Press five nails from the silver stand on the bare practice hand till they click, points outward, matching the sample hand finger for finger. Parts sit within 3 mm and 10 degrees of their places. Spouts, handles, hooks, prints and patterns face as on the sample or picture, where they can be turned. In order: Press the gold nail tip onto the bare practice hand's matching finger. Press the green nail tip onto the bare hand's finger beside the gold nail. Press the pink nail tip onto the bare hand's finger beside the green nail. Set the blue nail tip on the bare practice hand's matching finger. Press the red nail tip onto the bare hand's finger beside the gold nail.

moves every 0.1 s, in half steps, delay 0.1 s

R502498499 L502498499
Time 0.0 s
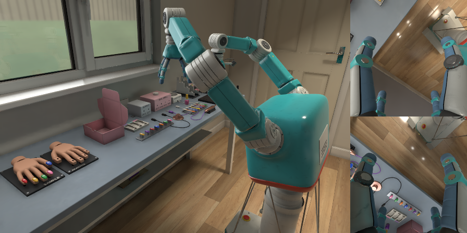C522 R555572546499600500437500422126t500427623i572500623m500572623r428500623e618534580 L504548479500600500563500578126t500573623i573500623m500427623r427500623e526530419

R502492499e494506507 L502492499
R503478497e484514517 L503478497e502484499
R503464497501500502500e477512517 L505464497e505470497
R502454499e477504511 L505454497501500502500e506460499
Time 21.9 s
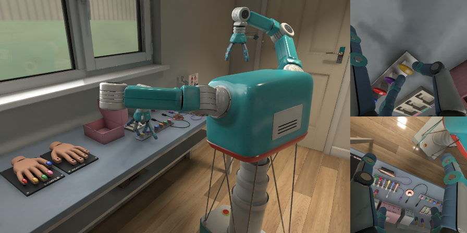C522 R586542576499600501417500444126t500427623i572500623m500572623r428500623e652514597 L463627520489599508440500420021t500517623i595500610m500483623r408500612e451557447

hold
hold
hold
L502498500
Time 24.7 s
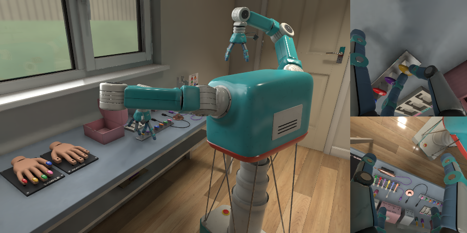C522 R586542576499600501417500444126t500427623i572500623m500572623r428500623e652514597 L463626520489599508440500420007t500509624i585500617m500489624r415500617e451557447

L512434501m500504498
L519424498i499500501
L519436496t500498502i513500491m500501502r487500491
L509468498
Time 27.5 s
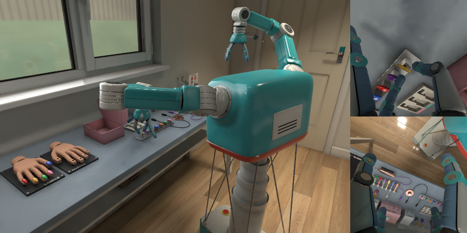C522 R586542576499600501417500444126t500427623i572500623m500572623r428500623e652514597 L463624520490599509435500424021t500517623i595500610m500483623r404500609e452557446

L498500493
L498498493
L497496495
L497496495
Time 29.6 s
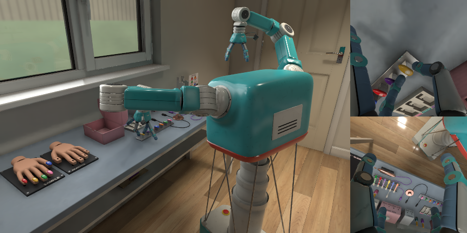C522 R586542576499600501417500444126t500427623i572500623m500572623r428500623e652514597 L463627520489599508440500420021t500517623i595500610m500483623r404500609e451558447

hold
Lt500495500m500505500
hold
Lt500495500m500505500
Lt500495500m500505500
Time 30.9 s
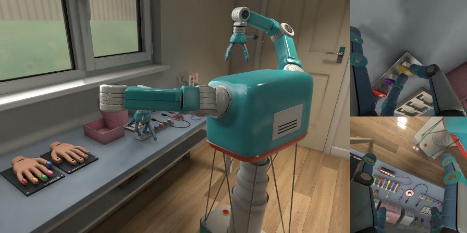C522 R586542576499600501417500444126t500427623i572500623m500572623r428500623e652514597 L463627520489599509440500420008t500511623i591500613m500489623r411500615e451558447

hold
L500496498i496500503
L500494498i498500501r501500501
L500488500
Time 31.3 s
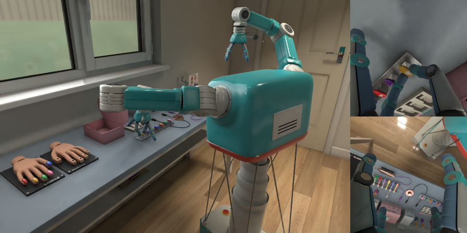C522 R586542576499600501417500444126t500427623i572500623m500572623r428500623e652514597 L463627520489599508440500420008t500511623i587500616m500489623r411500614e451558447

L502480500
L502468500i498500501
L506454499
L511440498
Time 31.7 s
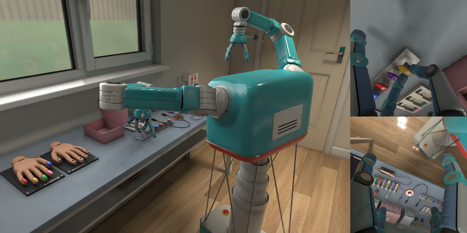C522 R586542576499600501417500444126t500427623i572500623m500572623r428500623e652514597 L464622520489599508440500420008t500511623i585500617m500489623r412500615e452557447

L517428498
L522420495
L523420491e507462496
L519424482
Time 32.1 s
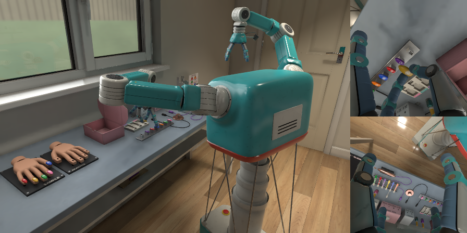C522 R586542576499600501417500444126t500427623i572500623m500572623r428500623e652514597 L467607520489599509440500420008t500511623i584500617m500489623r412500615e452551446

L511430470
L496440456
L478452445
L462466437500498498500
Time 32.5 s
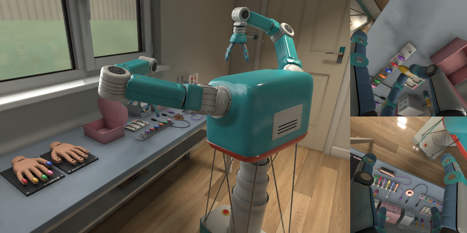C522 R586542576499600500417500444126t500427623i572500623m500572623r428500623e652514597 L468593512488599508439500420008t500511623i584500617m500489623r412500615e455543439

L447480430
L434494426500500500500
L425504428
L420514431
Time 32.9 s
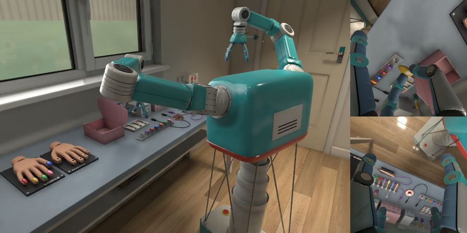C522 R586542576499600500417500444126t500427623i572500623m500572623r428500623e652514597 L455590497489599509440500420008t500511623i584500617m500489623r412500615e463539421

L416524432
L417532437
L418540441
L420544448
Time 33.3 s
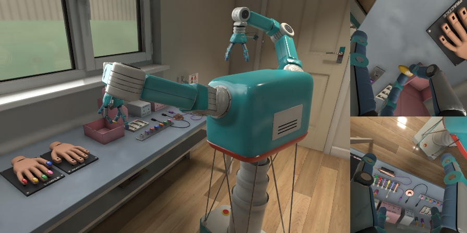C522 R586542576499600501417500444126t500427623i572500623m500572623r428500623e652514597 L437596483490599509440501420008t500511623i584500617m500489623r412500615e470536412

L423546451
L430546456500500502500
L438546460
L446542466
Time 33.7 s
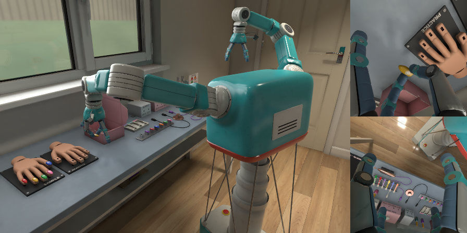C522 R586542576499600501417500444126t500427623i572500623m500572623r428500623e652514597 L420607473489599509440500420008t500511623i584500617m500489623r412500615e470536412

L457534473
L467526482
L478516489
L489508493
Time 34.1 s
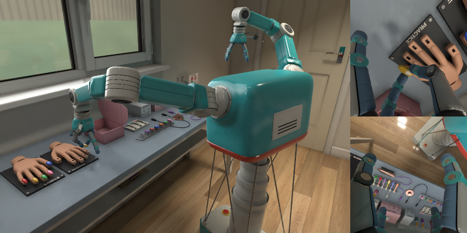C522 R586542576499600501417500444126t500427623i572500623m500572623r428500623e652514597 L411615467489599509440500420008t500511623i584500617m500489623r412500615e467539414

hold
hold
hold
L501498502
L503502503
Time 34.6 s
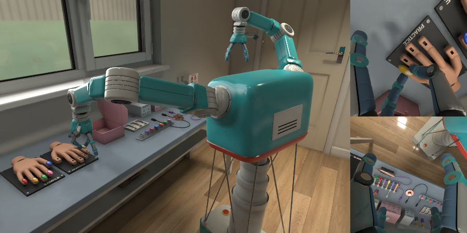C522 R586542576499600501417500444126t500427623i572500623m500572623r428500623e652514597 L411616467489599508440500420008t500511623i584500617m500489623r412500615e466540415

L503510503500502500500
L502518500
L500524500
L500526498
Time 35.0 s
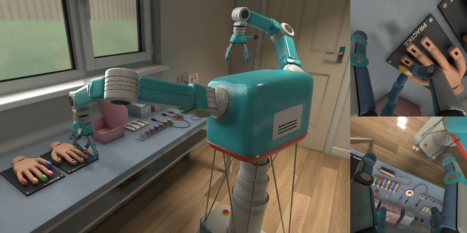C522 R586542576499600501417500444126t500427623i572500623m500572623r428500623e652514597 L411619467489599509439500420008t500511623i584500617m500489623r412500615e466540415

L500520498
L500514498
L500506500
hold
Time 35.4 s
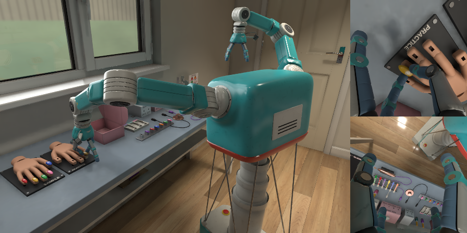C522 R586542576499600501417500444126t500427623i572500623m500572623r428500623e652514597 L411624467489599509439500420008t500511623i584500617m500489623r412500615e465542416

hold
L500500500i498500501m500510495
L500502500t500494497i496500502m500511494r501500500
L500502498i495500503r502500501
L500502498t500493497i495500503r502500501
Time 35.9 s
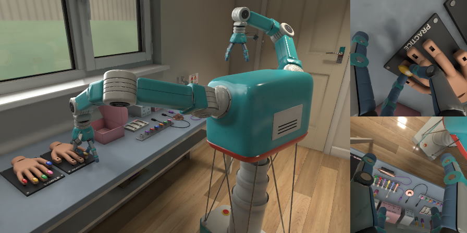C522 R586542576499600501417500444126t500427623i572500623m500572623r428500623e652514597 L411624468489599509439500420008t500511623i582500619m500490623r413500616e464542416

Li495500502r506500503
hold
Li497500501r506500503
Lr506500503
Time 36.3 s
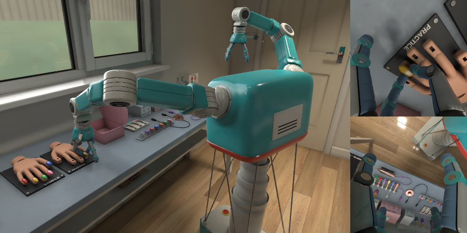C522 R586542576499600501417500444126t500427623i572500623m500572623r428500623e652514597 L411624468489599509439500420008t500511623i576500621m500490623r418500619e464542416

Lt500491496i500500501m500512494
L502502499t500487493i501500500m500518490
L502504499m500518489
L502506499t500487492i499500500m500518489r501500501
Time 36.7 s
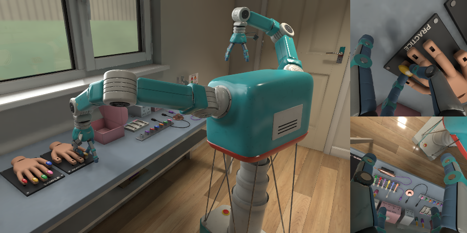C522 R586542576499600501417500444126t500427623i572500623m500572623r428500623e652514597 L411624468489599509439500420007t500510623i576500622m500490622r423500621e464542416

Lr501500501
hold
hold
L500508498t500482489m500524483
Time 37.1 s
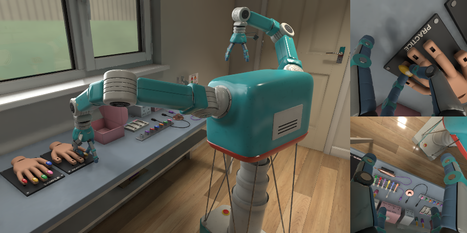C522 R586542576499600501417500444126t500427623i572500623m500572623r428500623e652514597 L411625468489599509439500420007t500510623i575500622m500490622r424500622e464542416

L502510499t500481488m500525482
L502512499m500526482
L502514499m500525482
hold
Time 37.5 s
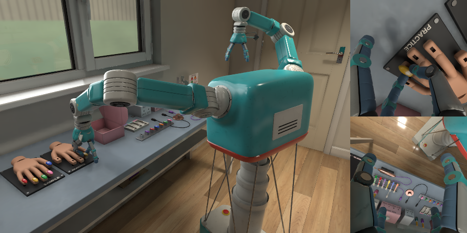C522 R587542576499600501417500444126t500427623i572500623m500572623r428500623e652514597 L411625468488599509439500420006t500510623i575500622m500491622r424500622e464542416

hold
L503516497t500478485m500528479
L503518497t500476483m500530476
L503520497t500476482m500531475
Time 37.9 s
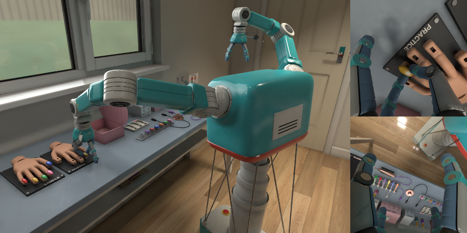C522 R587542576499600501417500444126t500427623i572500623m500572623r428500623e652514597 L411625468488599509440500420006t500510623i575500622m500491622r424500622e464542416

L503522497
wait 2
L503522497
L503524497
L503526497
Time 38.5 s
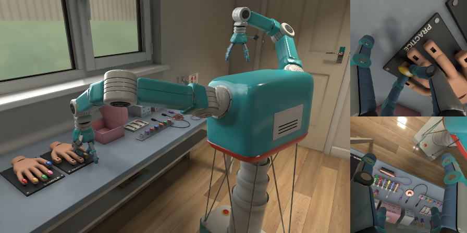C522 R587542576499600501417500444126t500427623i572500623m500572623r428500623e652514597 L411625468488599510440500420006t500510622i575500622m500491621r424500622e464542416

L503528495
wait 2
L503530495
L505532495
L505534495
L503534495
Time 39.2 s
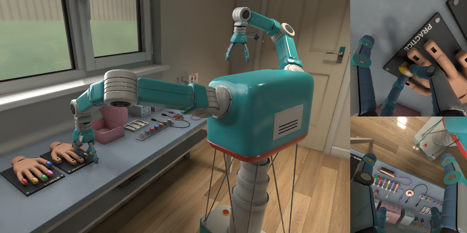C522 R587542576499600501417499444126t500427623i572500623m500572623r428500623e652514597 L411626468487599510440500420006t500511623i575500622m500491621r424500622e464542416

L503534495
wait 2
L503536495
L506538493
L506540493
L504542493
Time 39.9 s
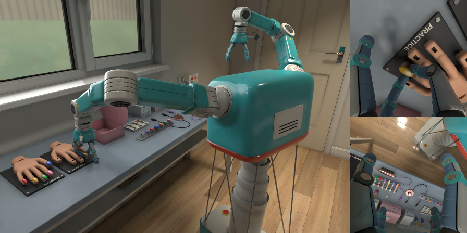C522 R587542576499600501417499444126t500427623i572500623m500572623r428500623e652514597 L411626468487599510440501420006t500511623i575500622m500492620r424500622e464543416

hold
hold
hold
L504538493t500477485m500528481
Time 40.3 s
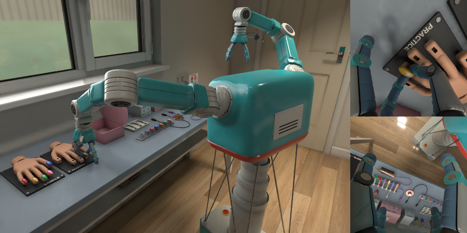C522 R587542576499600501417499444126t500427623i572500623m500572623r428500623e652514597 L411626468487599510440500420006t500511622i575500622m500491620r424500622e464543417

L503534495t500479487m500526484
L503530495t500480488m500524485
L503528495t500481488m500523486
hold
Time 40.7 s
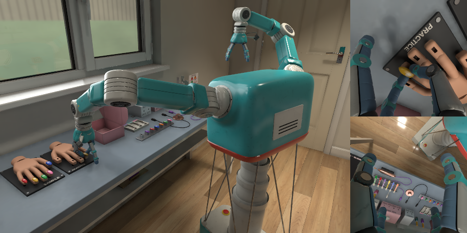C522 R587542576499600501417499444126t500427623i572500623m500572623r428500623e652514597 L411626468487599510440500420006t500511623i575500622m500491620r424500622e464543417

Lt500481489m500522487
Lt500482489
hold
Lt500483490m500520489
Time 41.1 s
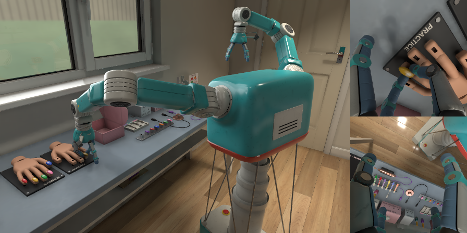C522 R587542576499600501417499444126t500427623i572500623m500572623r428500623e652514597 L411626468487599510440500420006t500511623i575500622m500491620r424500622e464543417

L503526495t500485492m500517491
L503522497t500486493m500516493
L503520497t500487494m500514494
L503518497m500513494
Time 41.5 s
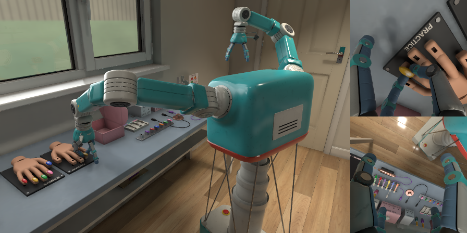C522 R587542576499600501417500444126t500427623i572500623m500572623r428500623e652514597 L411626468488599509440500420007t500512623i575500622m500491620r424500622e464543417

L503516497t500488494m500513494
Lt500490495
hold
hold
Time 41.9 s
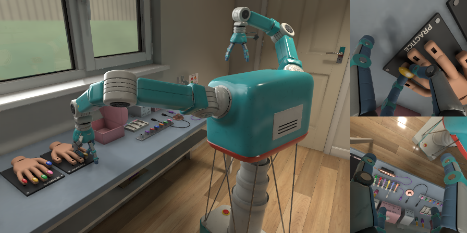C522 R587542576499600501417500444126t500427623i572500623m500572623r428500623e652514597 L411626468488599509440500420008t500511623i575500622m500490622r424500622e464543417

L502510499t500495498m500507497
L502506499t500499500m500501500
L502502499t500502500m500499500
L500498498t500503500m500498500
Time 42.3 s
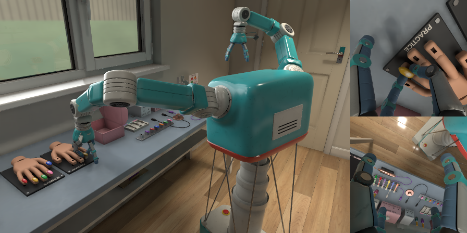C522 R586542576499600501417500444126t500427623i572500623m500572623r428500623e652514597 L411626468488599509439500420010t500512624i575500622m500489623r424500622e464543417

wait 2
Lm500499500
hold
Lt500502500
Lm500501500
hold
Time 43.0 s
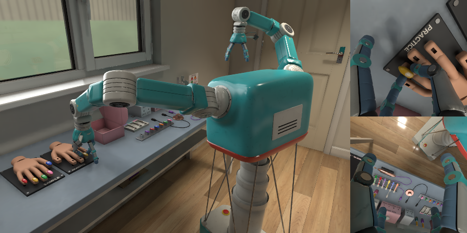C522 R586542576499600501417500444126t500427623i572500623m500572623r428500623e652514596 L411626468489599509439500420013t500513622i575500622m500486622r424500622e464543417

hold
Lt500502501
hold
Lt500503501
hold
Lt500505501m500498499
L500496498t500505501
L500490498t500506502m500498500
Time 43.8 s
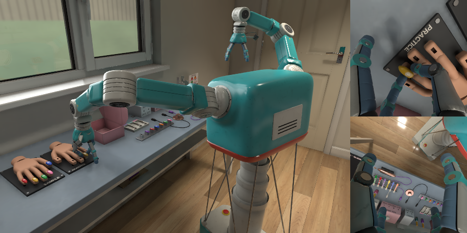C522 R586542576499600501417500444126t500427623i572500623m500572623r428500623e652514597 L411626468489599509439500420014t500514622i575500622m500487622r424500622e464543417

L500486498
L500486498
Li504500498r496500498
L500496500t500498499i512500494m500499500r489500494
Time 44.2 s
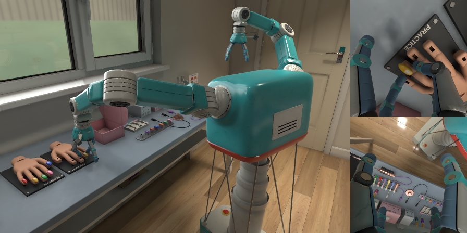C522 R586542576499600501417500444126t500427623i572500623m500572623r428500623e652514597 L411624467489599509439500420021t500519624i575500622m500485622r424500622e465542416

Li514500492m500498501r488500493
Li511500493r489500493
Lt500494500i512500491m500503501r488500491
L500496500t500495500m500504500
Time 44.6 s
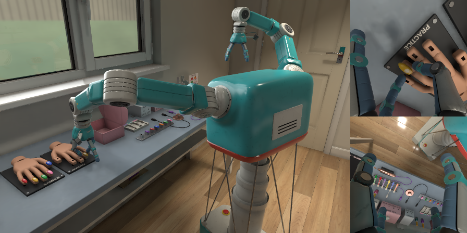C522 R586542576499600501417500444126t500427623i572500623m500572623r428500623e652514597 L411623467489599509439500420021t500518623i588500615m500484623r413500616e465542416

Lt500495500m500505500
L500494498t500494500m500506500
Lm500505500
Lt500495500m500506500
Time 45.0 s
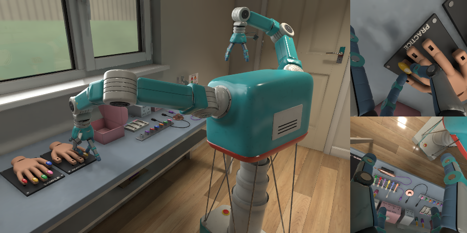C522 R586542576499600501417500444126t500427623i572500623m500572623r428500623e652514597 L411623467489599509439500420010t500512623i596500609m500488623r404500609e465542416

L502498500t500494500m500506500
L502500500t500495500m500506500
L500506498t500496497i499500500m500507496
L500514498t500487491i498500502m500520486r502500502
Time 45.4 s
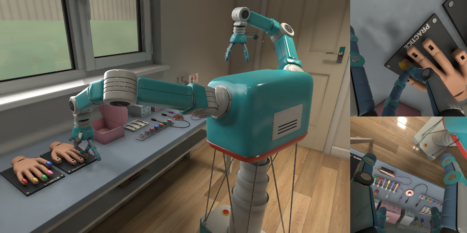C522 R586542576499600501417500444126t500427623i572500623m500572623r428500623e652514597 L411623468489599509439500420000t500505624i596500609m500493624r404500609e465542416

L500520498t500479483i495500504m500531473r504500504
L501526496t500475480i495500504m500535467r506500505
L501528496i495500504r506500505
L501530496i495500504m500536466r505500504
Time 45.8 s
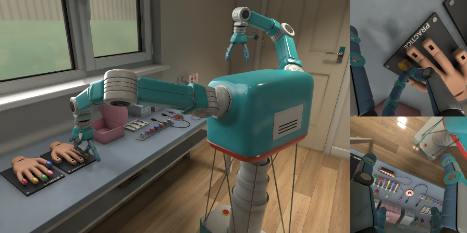C522 R587542576499600501417500444126t500427623i572500623m500572623r428500623e652514597 L411623468488599509440500420000t500505622i592500612m500493624r407500612e465542416

Li495500504r505500504
Li494500504r505500503
Li494500504
hold
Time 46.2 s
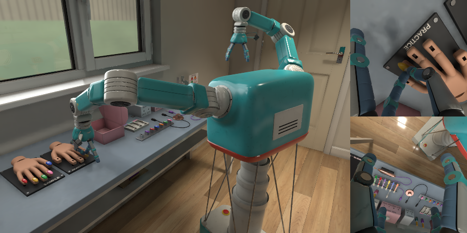C522 R587542576499600501417499444126t500427623i572500623m500572623r428500623e652514597 L411624468488599510440500420000t500505623i587500616m500493624r413500616e464542416

Li495500503r504500502
L500520498t500479483i498500501m500533471r502500502
L500514498t500491492i505500497m500518485r496500497
L500508498t500507499i510500493m500498497r490500493
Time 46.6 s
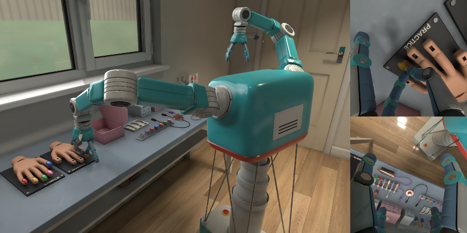C522 R587542576499600501417500444126t500427623i572500623m500572623r428500623e652514597 L411624468488599509440500420000t500505623i581500619m500493624r417500618e464542416

L500500498t500512501i510500493m500489500r489500492
L500494498t500514502m500488501r490500492
L500486498t500510502i505500496m500489502r494500495
L502478500t500503501m500495501r496500497
